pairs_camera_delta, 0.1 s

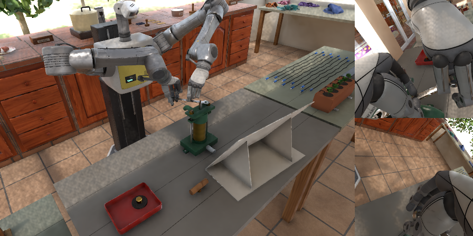R -19 -81 1107, 19 84 51, 35 -55 76, 18, tips 16 34 134, 25 68 135, 7 68 136, -11 44 71. L 55 -80 1078, -21 87 45, 23 -40 89, 0, tips 18 -39 122, 19 -61 124, 7 -49 67, -11 -47 60. Base. Camera 765, -3 -82 -57

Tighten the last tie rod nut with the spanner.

R: position x=+0 y=+0 z=+0 grip=-2 thumb thumb_x=+0 thumb_y=+2 thumb_z=+0 index index_x=+0 index_y=-2 index_z=+0 middle middle_x=+0 middle_y=-2 middle_z=+0 ring ring_x=+0 ring_y=+0 ring_z=+0 | L: position x=+0 y=-1 z=+0 thumb thumb_x=-1 thumb_y=-8 thumb_z=-2 index index_x=+2 index_y=+9 index_z=-4 middle middle_x=+0 middle_y=+0 middle_z=+1 ring ring_x=+0 ring_y=+0 ring_z=+0 | base forward=+0 left=+0 turn_left=+0.0
